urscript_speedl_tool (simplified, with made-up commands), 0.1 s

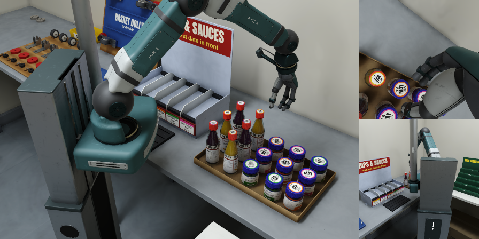R 311 737 1098, -35 89 -29, 75 45 49, 43, tips 15 18 124, 24 76 125, 6 76 125. Base. Camera 963, -2 58 81, 100 3 0

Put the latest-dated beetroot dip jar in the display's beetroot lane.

speedl(in_tool([-0.232, 0.089, 0.050, 0.11, 0.01, 0.03]), a=5)
rq_move(143)
set_thumb([0.000, 0.000, 0.000])
set_index([0.000, 0.000, 0.000])
set_middle([0.000, 0.000, 0.000])
set_base([0.000, 0.000, 0.00])
